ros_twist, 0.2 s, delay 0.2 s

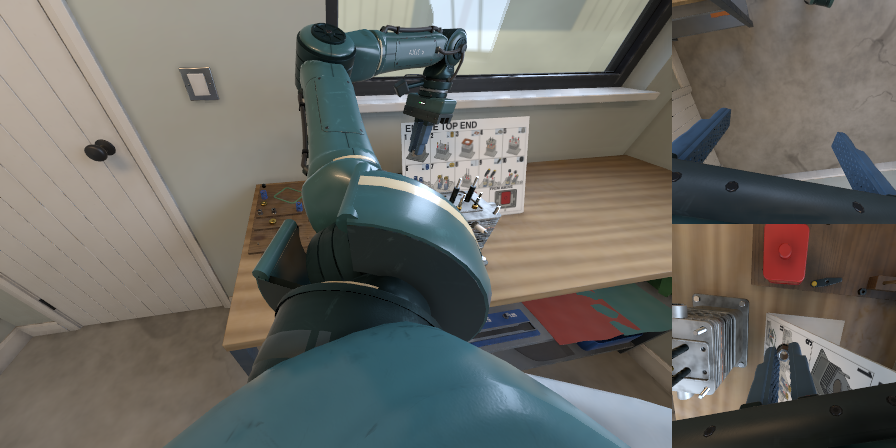R -32 -694 228, 7 8 -99, 66 -75 -1, 12. L 488 53 224, 0 0 -100, 0 100 0, 110. Base. Head -77 40. Camera 48 -83 454, 17 -75 -64, -98 -22 0

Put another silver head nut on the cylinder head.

right_twist: {linear: {x: -0.097, y: 0.049, z: -0.016}, angular: {x: 0.00, y: 0.01, z: 1.18}}
right_gripper: {position: 0.000}
left_twist: {linear: {x: 0.000, y: 0.000, z: 0.000}, angular: {x: 0.00, y: 0.00, z: 0.00}}
left_gripper: {position: 0.110}
cmd_vel: {linear: {x: 0.000, y: 0.000}, angular: {z: 0.00}}
head: {pan: 0.00, tilt: 0.00}
